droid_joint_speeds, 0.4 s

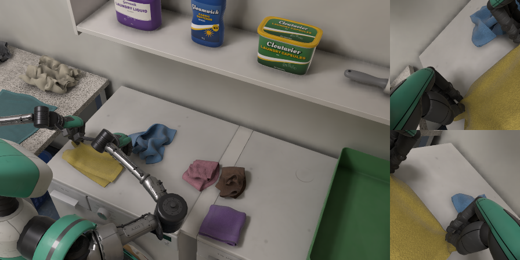R joints 92 37 -74 114 53 -84 61, 531 -33 901, 0 0 -100, 97 22 0, 0, tips 18 35 124, 21 49 125, 4 44 124, -12 47 122, -28 49 109. L joints 98 59 -79 121 62 -72 52, 528 145 902, 0 0 -100, -97 23 0, 0, tips 17 -34 125, 21 -50 126, 3 -46 125, -13 -47 122, -28 -49 109. Torso joints 161. Base. Camera -224 -719 2066, 62 30 -72, 44 -90 0

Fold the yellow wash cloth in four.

[-0.03, -0.06, -0.08, -0.19, -0.08, 0.11, -0.01, 1.00, 0.000, 0.000, 0.000, 0.000, 0.000, 0.000, 0.000, 0.000, 0.000, 0.000, 0.000, 0.000, 0.000, 0.000, 0.000, -0.07, -0.11, -0.04, -0.20, -0.09, 0.09, -0.04, 1.00, 0.000, 0.000, 0.000, 0.000, 0.000, 0.000, 0.000, 0.000, 0.000, 0.000, 0.000, 0.000, 0.000, 0.000, 0.000, 0.000, 0.000, 0.000, 0.000]
